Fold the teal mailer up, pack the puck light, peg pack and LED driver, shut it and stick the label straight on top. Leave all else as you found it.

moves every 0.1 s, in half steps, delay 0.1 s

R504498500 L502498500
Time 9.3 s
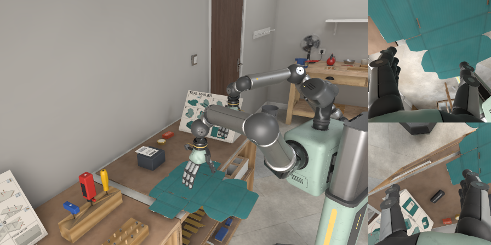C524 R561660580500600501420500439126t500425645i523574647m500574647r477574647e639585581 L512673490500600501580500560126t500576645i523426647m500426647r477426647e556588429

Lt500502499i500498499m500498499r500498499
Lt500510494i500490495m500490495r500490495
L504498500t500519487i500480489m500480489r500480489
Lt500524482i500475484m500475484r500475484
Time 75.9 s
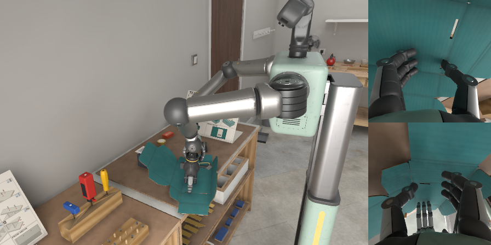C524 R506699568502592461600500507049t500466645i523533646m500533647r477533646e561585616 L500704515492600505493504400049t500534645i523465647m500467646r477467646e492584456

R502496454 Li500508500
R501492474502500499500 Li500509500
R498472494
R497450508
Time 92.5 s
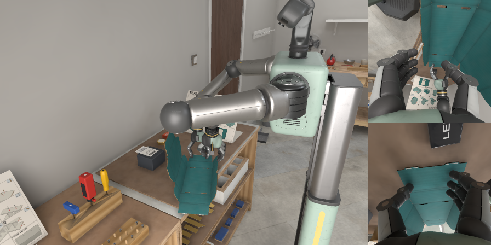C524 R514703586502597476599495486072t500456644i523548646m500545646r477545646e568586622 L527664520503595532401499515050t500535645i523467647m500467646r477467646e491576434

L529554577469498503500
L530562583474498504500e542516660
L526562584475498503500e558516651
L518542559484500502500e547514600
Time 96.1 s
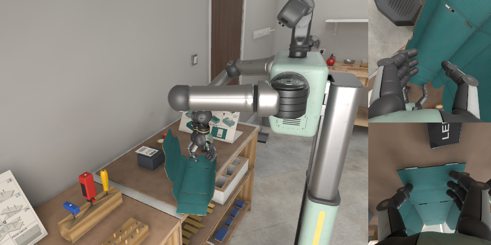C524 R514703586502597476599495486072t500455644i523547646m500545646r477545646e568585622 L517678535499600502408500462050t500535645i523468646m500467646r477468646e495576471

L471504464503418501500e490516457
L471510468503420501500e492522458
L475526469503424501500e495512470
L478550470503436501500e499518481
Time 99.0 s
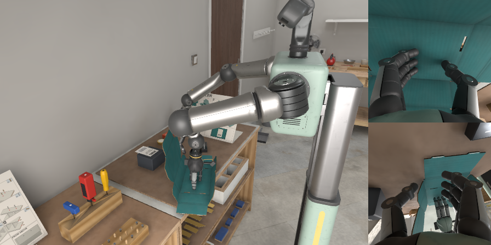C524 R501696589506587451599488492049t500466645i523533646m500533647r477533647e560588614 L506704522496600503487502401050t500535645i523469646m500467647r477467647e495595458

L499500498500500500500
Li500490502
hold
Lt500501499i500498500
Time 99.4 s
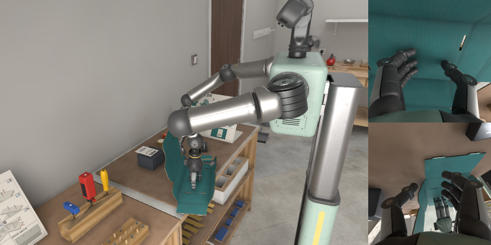C524 R501696589506587451599488492049t500466645i523533646m500533647r477533647e560588614 L506703522497600503487502401049t500534646i523463648m500467647r477467647e495595457

Li500499500
hold
R489510483492500501500 L504510499i500501500
R472526461484500502500 L503520497499500503500i500501500
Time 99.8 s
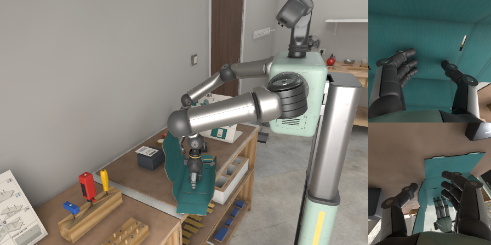C524 R501696589506587451599488492049t500466645i523533646m500533647r477533647e560588615 L506704522496600503487502401050t500534645i523463647m500467647r477467647e495595457

R475524447485500501500 L502522495i500501501
R488510447 Li500501501
R512500459 Lt500499501
R534494472 Li500502502
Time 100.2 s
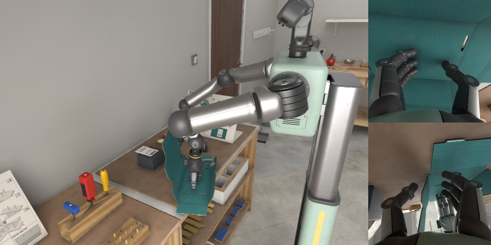C524 R496700579506582443599488493049t500466645i523533646m500533647r477533647e556594608 L506704522496600503487503401051t500535644i523465646m500467647r477467647e495595457

R545490476 Li500500501m500501500r500501500
R544490475504500499500 Lt500495500i500502501m500503500r500502500
R535492463512500498500 Lt500492499i500504500m500504499r500504499
R524490450518500497500
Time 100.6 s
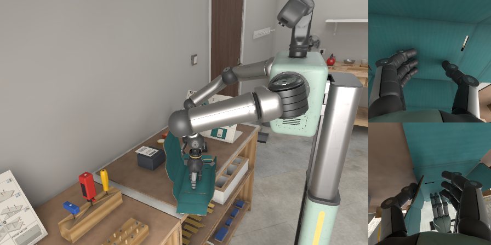C524 R505698573506583445599488493050t500465645i523533646m500533647r477533647e563593616 L506704523496600503487502401050t500536644i523465646m500468647r477468647e495595458

R513492444520500497500 Li500503500
R500494440520498497500 Lt500494500m500501500r500501500
R492496441516498496500 Lt500495500m500499500r500499500
R490498440 Lt500496500i500503501
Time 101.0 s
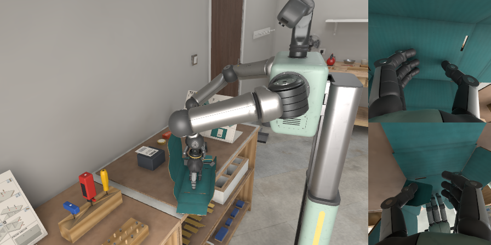C524 R508697563507590457599488491050t500465645i523533646m500533647r477533647e561590615 L506704522496600502487502401046t500535644i523464645m500471646r477471646e495595458

R489500449502500499500 Lt500497500
R492502462503500501500
R496500478
R498496490 Lt500496500
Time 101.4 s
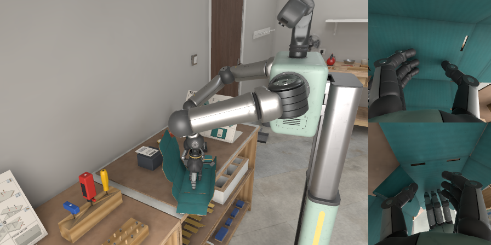C524 R506697552508592461599487490049t500466645i523533646m500533647r477533647e556591610 L506704522496600502487502401046t500535644i523464645m500470646r477470646e495595458

R501476504
R506450510
R508434514 Li500504501
R508426514t500499501
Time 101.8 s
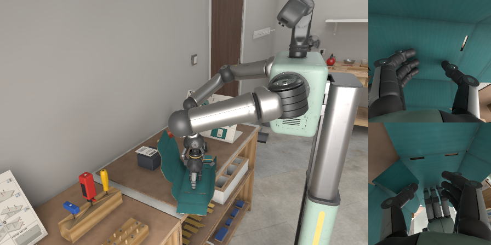C524 R506692552508592461599488490049t500466645i523533646m500533647r477533647e557588612 L506704522496600502487502401047t500535644i523464645m500470646r477470646e495595458

R508446510
R504478505
Rt500500499
Rt500501499
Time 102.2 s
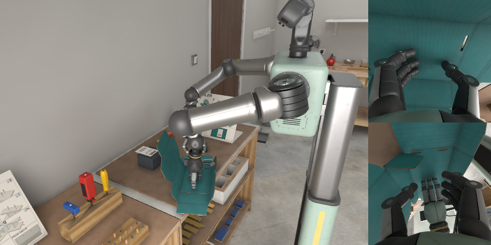C524 R508681555507592461599488490050t500465645i523533646m500533647r477533647e560582616 L506704522496600502487502401047t500535644i523464645m500470646r477470646e495595458

hold
hold
hold
R499500496
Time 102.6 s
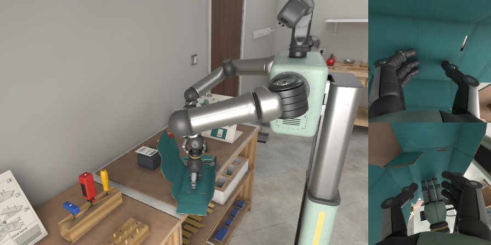C524 R508681555508592461599488490049t500466645i523533646m500533647r477533647e560582616 L506704522496600502487502401047t500535644i523464645m500470646r477470646e495595458

hold
hold
hold
R530498529
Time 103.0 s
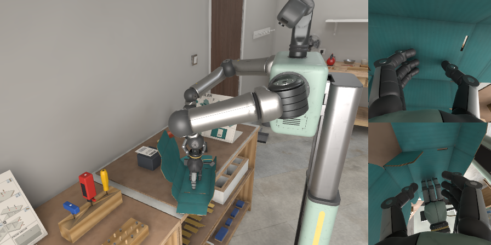C524 R507681554508592461599487490049t500466645i523533646m500533647r477533647e560582616 L506704522496600502487502401047t500535644i523464645m500470646r477470646e495595458

R561496558
R574498570e566484556
R573504568498500501500 Lt500495500
R569516562497504508500
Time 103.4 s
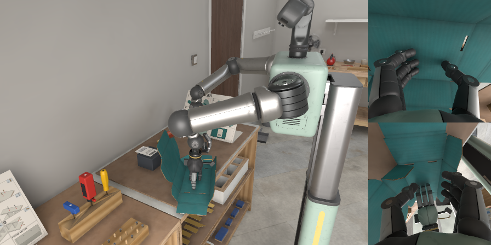C524 R518681564508592461599488490049t500466645i523533646m500533647r477533647e570580625 L506704522496600502487502401047t500535644i523464645m500470646r477470646e495595458

R571530556495506515500 Lt500495500
R563538547494506517500
R551544538495506515500
R523552515497504508500
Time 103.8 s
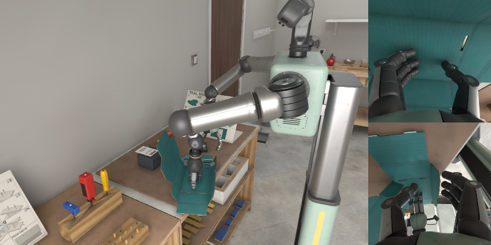C524 R533687577498591458599496487049t500466645i523533646m500533647r477533647e591582635 L506704522496600502487502401047t500535644i523464645m500470646r477470646e495595458

R499558492
R486548473
R482530464
R473512468
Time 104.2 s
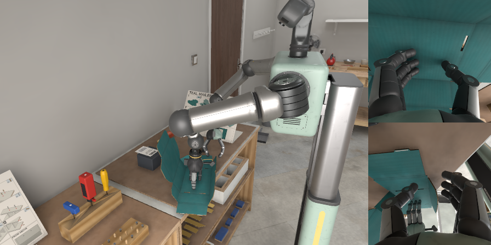C524 R535698577494590456599499485049t500466645i523533646m500533647r477533647e592588635 L506704522496600502487502401047t500535644i523464645m500470646r477470646e495595458

R464502478
R456496485e459498483
R450494487503500501500
R452494480506500500500r500498500
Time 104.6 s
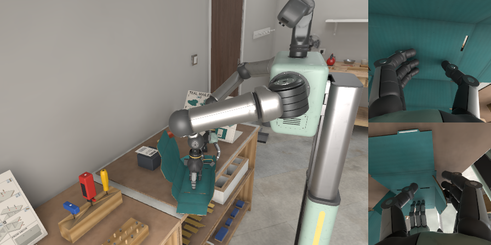C524 R527700572494590456599500485049t500466645i523533646m500533647r477535647e585590631 L506704522496600502487502401047t500535644i523464645m500470646r477470646e495595458

R456496468510500498500
R465496453r500495499
R478498442503502501500
R490500440503502501500r500495499
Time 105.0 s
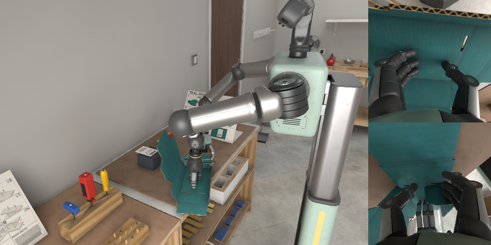C524 R518699566495592461599500486049t500466645i523533646m500533647r477535647e575591626 L506704522496600502487502401047t500535644i523464645m500470646r477470646e495595458

R496500446
R498498460502500499500r500500501
R498498477502500499500
R499492492t500499501r500502501
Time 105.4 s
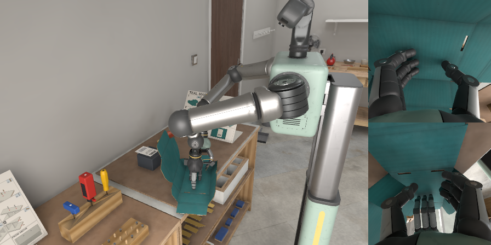C524 R516699555494592462599500485049t500466645i523533646m500533647r477530646e570593622 L506704522496600502487502401047t500535644i523464645m500470646r477470646e495595458

R499480503r500502500
R496456512r500502500
R498434516501502502500r500503500
R509432522501512508500e540458536
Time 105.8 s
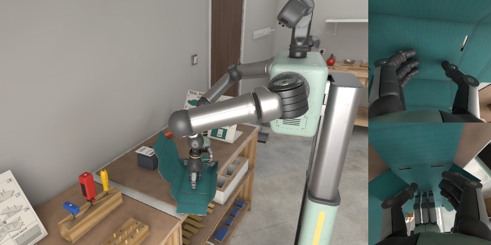C524 R516694555494593463599500485049t500465645i523533646m500533647r477531647e570590623 L506704522496600502487502401047t500535644i523464645m500470646r477470646e495595458

R522442528502524516500
R541456535501542532500
R555470537502552540500t500500499
R540482525502536527500
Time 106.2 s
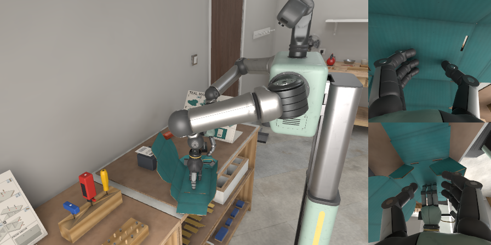C524 R520681562474591467593514467050t500465645i523533646m500533647r477533647e587584633 L506704522496600502487502401047t500535644i523464645m500470646r477470646e495595458

hold
R497500497500502500500
hold
hold
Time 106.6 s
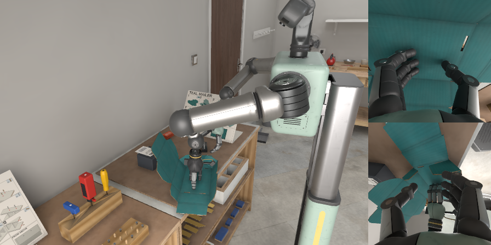C524 R525679565459587473584525453050t500465645i523533646m500533647r477533647e599585637 L506704522496600502487502401047t500535644i523464645m500470646r477470646e495595458

R502500499t500499500i500502500m500502500r500501500
Rt500495500i500505500m500506500r500505500
Rt500492500i500509500m500509500r500508500
Rt500489500i500511500m500511500r500511500
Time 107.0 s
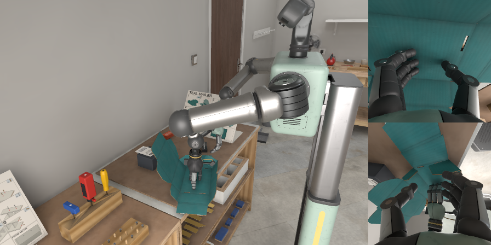C524 R525679565459587473584525452052t500464645i523534646m500534647r477534647e599586637 L506704522496600502487502401047t500535644i523464645m500470646r477470646e495595458

Rt500488500i500512500m500512500r500512500
Rt500487500i500512500m500512500r500512500
Rt500487500i500512500m500512500r500512500
Rt500487500i500512500m500512500r500512500
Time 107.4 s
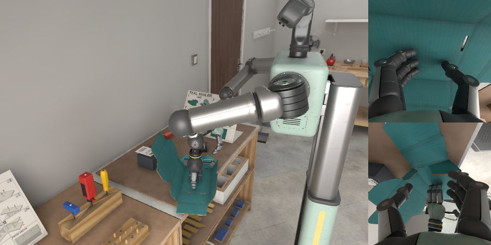C524 R525679565459587473584525453077t500452645i523547647m500548647r477547647e599586637 L506704522496600502487502401047t500535644i523464645m500470646r477470646e495595458

Rt500486500i500512500m500512500r500512500
Rt500487500i500512500m500512500r500512500
Rt500489501i500511500m500511500r500512500
Rt500487500i500511500m500511500r500510500
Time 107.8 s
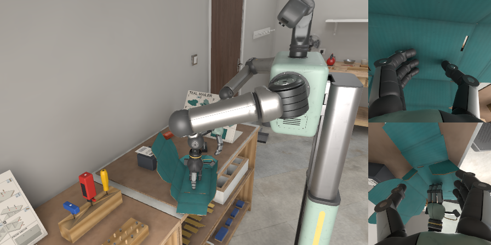C524 R525679565459587473584525453106t500438645i523562647m500562647r477562647e599586637 L506704522496600502487502401047t500535644i523464645m500470646r477470646e495595458

Rt500488498i500511498m500511498r500511498
Rt500489497i500511496m500511496r500511496
Rt500488494i500511494m500511494r500511494
Rt500487492i500512493m500512493r500512493
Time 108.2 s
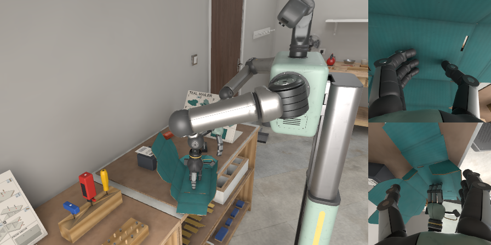C524 R525679565459587473584525453126t500424644i523576645m500576646r477576646e599586637 L506704522496600502487502401047t500535644i523464645m500470646r477470646e495595458

Rt500486491i500512492m500512492r500512492
Rt500486490i500512492m500512492r500513492
Rt500486489i500513491m500513491r500513491
Rt500487488i500513491m500513491r500513491
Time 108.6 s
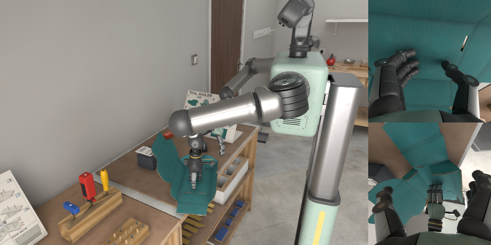C524 R525679565459587473584525453126t500411636i523589637m500589637r477589637e599586637 L506704522496600502487502401047t500535644i523464645m500470646r477470646e495595458

Rt500490492
Ri500506496
hold
R504510494502504506500
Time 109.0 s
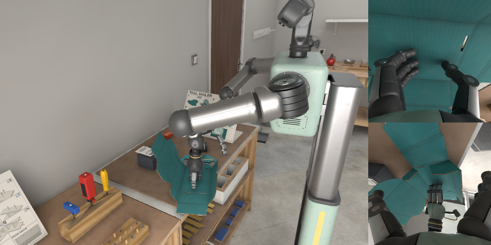C524 R525679565459587473584525453126t500398626i523600630m500601630r477601630e599586637 L506704522496600502487502401047t500535644i523464645m500470646r477470646e495595458

R513532484506508517500t500500499
R516552481510510522500
R505564485510510515500
R486558491504506509500
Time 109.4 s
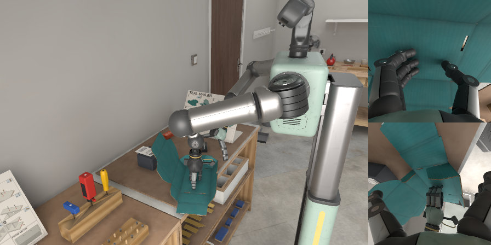C524 R527685563450584479579535450126t500398625i523602629m500601630r477601630e602592636 L506704522496600502487502401047t500535644i523464645m500470646r477470646e495595458

R469542497495500508500e487526488
R462528502486496508500e489510494
R462518506477492502500
R462516508470486494500
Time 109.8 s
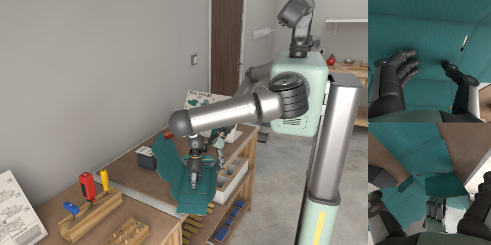C524 R520696562445579474577537448126t500398625i523602629m500601630r477601629e599598634 L506704522496600502487502401047t500535644i523464645m500470646r477470646e495595458

R462518508466480489500
R465520505463474486500r500502499
R472524500463468482500
R476524494466464479500r500501499
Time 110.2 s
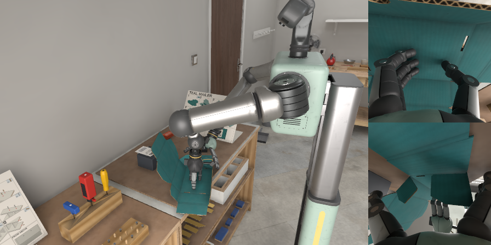C524 R514699563455574450586520452126t500398625i523602629m500601630r477602629e595598633 L506704522496600502487502401047t500535644i523464645m500470646r477470646e495595458

R480522488472460477500
R487516482481458477500r500498502
R489508476491462486500r500499501
R491502476497472493500
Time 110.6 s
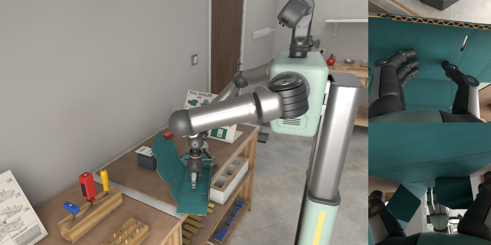C524 R511704561485566426597497477126t500398625i523602629m500601630r477603628e578602623 L506704522496600502487502401047t500535644i523464645m500470646r477470646e495595458

R494500485501486497500r500497502
hold
Rr500497503
hold
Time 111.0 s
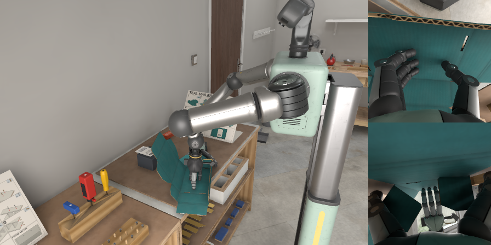C524 R510704558497565424599494491126t500398625i523602629m500601630r477603628e570602618 L506704522496600502487502401047t500535644i523464645m500470646r477470646e495595458

R498498494t500503503i500496502m500496502r500499500 L502520493501502502500
R499494492502502499500t500506506i500492505m500492505
R500490489504504500500t500510509i500490507m500490507r500498502
R501490487t500512510i500490507m500489507
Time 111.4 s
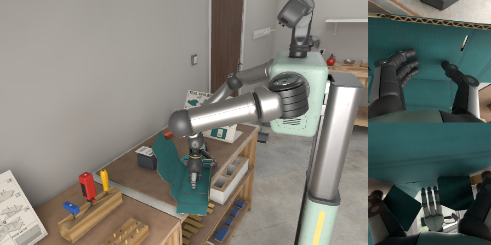C524 R510704558497565424599495491126t500399626i523597632m500597632r477601629e570601618 L506704522496600503487502401047t500535644i523464645m500470646r477470646e495595458

R501490485504504500500t500513510i500488508m500489508
R501490485t500513510m500491506
R501490485504502500500t500500499i500492505m500499501
R499490485504500500500t500497498i500494504
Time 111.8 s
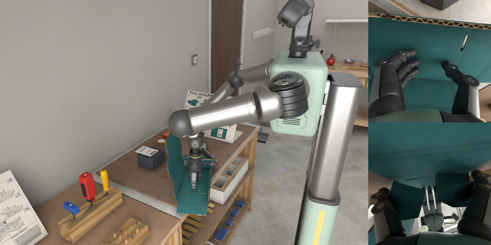C524 R511703558493567426599496488126t500408634i523585640m500588639r477605627e572600621 L506704522496600502487502401047t500535644i523464645m500470646r477470646e495595458

R499490485505500502500i500495503m500500499
R498490488505502502500t500508505i500499500m500493504r500497502
R498488490505502502500t500511507m500492504r500498501
R499488492m500493504r500498502
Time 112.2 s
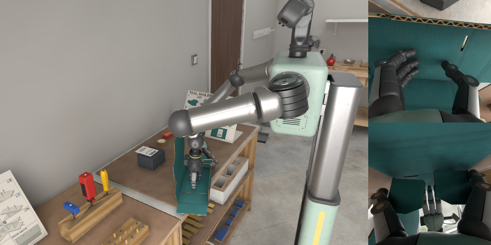C524 R511701557491569428599498486126t500406633i523582642m500588638r477603629e574599622 L506704522496600503487502401047t500534644i523464645m500470646r477470646e495595458

R498488490503500503500t500505503i500499500r500499501
R498490490503502503500i500498501m500495503
R496492491
R496494491502500499500m500494503
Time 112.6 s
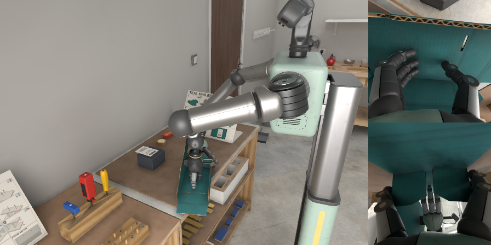C524 R512700557489570430599500485126t500414637i523582642m500586640r477601630e575597624 L506704522496600503487502401047t500535644i523464645m500470646r477470646e495595458

hold
Rt500500501
hold
hold
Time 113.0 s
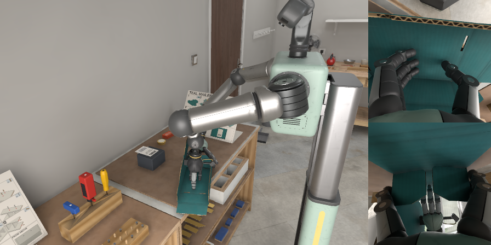C524 R512700557489571430599500485126t500413637i523581642m500585640r477600631e575597624 L506704522496600503487502401047t500535644i523464645m500470646r477470646e495595458

hold
hold
R497496493 L508498493
L512474491
R499496498t500503502i500497502m500496503r500498502 L513436495t500502501i500501501m500497501r500497501
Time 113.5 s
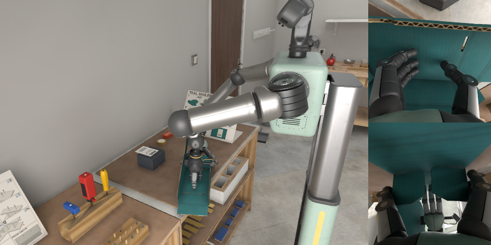C524 R511700557489570430599500485126t500412638i523581642m500582641r477600631e575597624 L507703522496600502487502401044t500531644i523467646m500470646r477470646e495595457

L511408496500502506500t500504501e487444499
Rt500504502m500496502r500497501 L500398496499502515500e486430503
Rt500506503i500497502m500495503r500496502 L494426496499500515500m500499500e491444505
R502500499t500507504i500496502m500494503r500496502 L495470498e497476503
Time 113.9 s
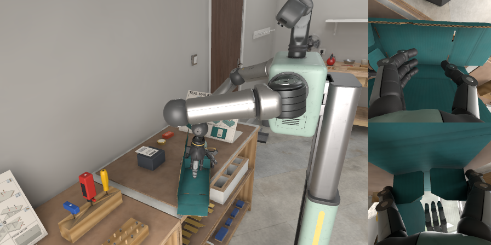C524 R511699557489571430599500485126t500414639i523578644m500581643r477597633e575597624 L507684521489599503485502401049t500534645i523467647m500467647r477467647e493584456

Rt500508504i500494502m500493503r500495502 Le500496506
Rt500510505i500493503m500491504r500493503 L499502498500500500500
Rt500511505i500492503m500491504r500493503 L501500497
Rt500512506i500490504m500490505r500495503
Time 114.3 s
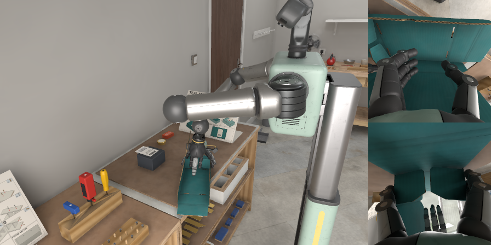C524 R511699557489571430599500485126t500417640i523576645m500579644r477590636e575597624 L506683521487599503486501401050t500534645i523467647m500467647r477467647e492581457

Rt500514507i500487504m500488505r500494504 L495476498500500504500e499472509
Rt500515507 L480432497501500513500e498416516
Rt500516507i500487504r500496503 L463418499498500501500e499400503
Ri500487504m500488504r500497502 L452442503492500469500e499442485
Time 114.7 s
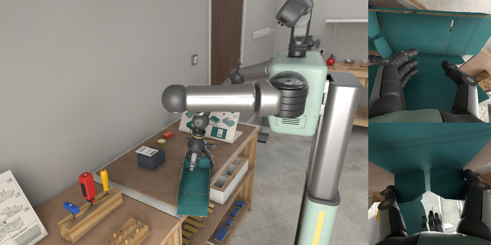C524 R511699557489571430599500485126t500417641i523574646m500578644r477584639e575597624 L503674521483598503485501401050t500534645i523467647m500467647r477467647e492572458

Rt500515506 L447472507489500444500
Rt500514506m500489504 L445484508492500439500
Rt500511505i500499500m500487505r500497501 L455490506494500445500
Rr500496502 L488494492498500484500
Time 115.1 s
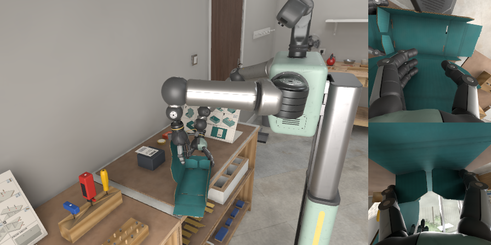C524 R511699557489571430599500485126t500420642i523567648m500578644r477584640e575597624 L493667523520598496485499401050t500534645i523467647m500467647r477467647e492566458

Rt500510504 L522502474503500525500
Rt500509504m500490504 L539506455509504546500
Rt500507503i500501500m500492503r500499500 L538512438519520550500
Rt500506503i500503499m500494502r500501500 L531518424524538545500
